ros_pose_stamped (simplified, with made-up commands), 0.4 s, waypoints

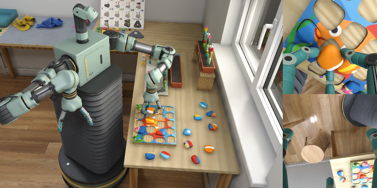R 279 -359 262, 0 0 -100, 17 99 0, 142, tips 0 -82 147, 71 41 147, -71 41 147. L 425 99 59, 0 0 -100, 98 21 0, 45, tips 0 30 146, 27 -15 146, -26 -15 146. Base. Camera 1037 -974 1181, -42 66 -63, 83 55 2
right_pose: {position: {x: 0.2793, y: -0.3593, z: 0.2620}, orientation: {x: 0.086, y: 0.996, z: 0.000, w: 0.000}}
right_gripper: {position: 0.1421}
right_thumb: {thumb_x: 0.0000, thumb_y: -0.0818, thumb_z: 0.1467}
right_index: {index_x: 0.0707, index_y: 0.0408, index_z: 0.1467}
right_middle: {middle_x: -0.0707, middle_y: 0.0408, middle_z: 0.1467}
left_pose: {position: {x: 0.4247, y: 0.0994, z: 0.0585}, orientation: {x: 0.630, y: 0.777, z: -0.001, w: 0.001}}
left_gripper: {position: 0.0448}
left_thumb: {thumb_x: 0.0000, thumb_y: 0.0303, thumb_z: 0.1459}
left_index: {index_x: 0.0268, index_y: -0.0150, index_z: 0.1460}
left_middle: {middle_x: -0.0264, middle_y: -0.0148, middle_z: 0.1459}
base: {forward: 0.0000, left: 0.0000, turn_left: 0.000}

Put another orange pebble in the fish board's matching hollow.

right_pose: {position: {x: 0.2792, y: -0.3594, z: 0.2619}, orientation: {x: 0.086, y: 0.996, z: 0.000, w: 0.000}}
left_pose: {position: {x: 0.4257, y: 0.1012, z: 0.0439}, orientation: {x: 0.637, y: 0.771, z: 0.000, w: 0.000}}
left_gripper: {position: 0.0300}
left_thumb: {thumb_x: 0.0000, thumb_y: 0.0209, thumb_z: 0.1429}
left_index: {index_x: 0.0138, index_y: -0.0080, index_z: 0.1411}
left_middle: {middle_x: -0.0134, middle_y: -0.0078, middle_z: 0.1410}
